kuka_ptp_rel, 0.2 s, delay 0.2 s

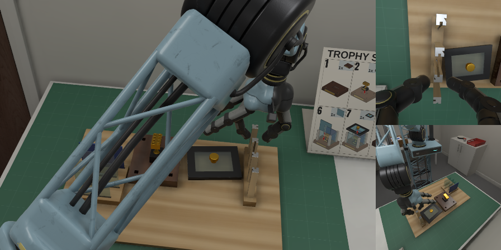R joints 38 46 26 89 -20 51 -105, 749 -251 158, -1 6 -100, -16 99 6, 27, tips 0 -26 176, 30 125 157, 0 24 178, -30 125 157. Torso joints 567. Camera -83 -277 963, 70 17 -70, 27 -96 3

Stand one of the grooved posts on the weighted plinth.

PTP_REL {A1 -0.21, A2 0.64, A3 -0.40, A4 0.17, A5 -0.14, A6 -0.87, A7 0.57}
GRIP(20.7)
SET_thumb({thumb_x 0.0, thumb_y 4.1, thumb_z 0.2})
SET_middle({middle_x 0.0, middle_y -4.7, middle_z -0.1})
